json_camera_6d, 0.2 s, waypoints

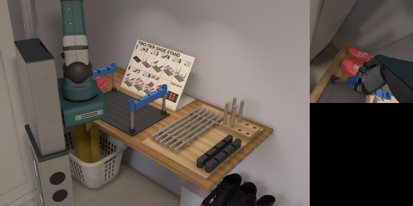R -388 -156 1793, 21 86 46, -48 -32 82, 21, tips 16 25 125, 24 60 125, 7 63 125. Base. Camera 929, 2 -88 -48
{"arm": {"position": [-0.388, -0.156, 1.793], "rotation": [-0.853, 0.390, -0.348, -0.480, -0.320, 0.817], "gripper": 0.021, "thumb": [0.016, 0.025, 0.125], "index": [0.024, 0.060, 0.125], "middle": [0.007, 0.063, 0.125]}, "base": [0.000, 0.000, 0.000]}

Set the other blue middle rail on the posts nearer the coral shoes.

{"arm": {"position": [-0.393, -0.158, 1.796], "rotation": [-0.854, 0.384, -0.351, -0.480, -0.323, 0.816], "gripper": 0.006, "thumb": [0.016, 0.033, 0.123], "index": [0.023, 0.055, 0.124], "middle": [0.007, 0.060, 0.124]}, "base": [0.000, 0.000, 0.000]}
